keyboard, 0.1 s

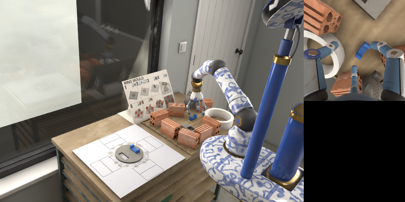R 379 905 1625, 13 98 -13, -68 18 71, 89, tips 0 -52 147, 46 27 147, -45 26 147. Base. Camera 984, 3 46 89, 100 -7 0

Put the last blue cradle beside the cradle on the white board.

-
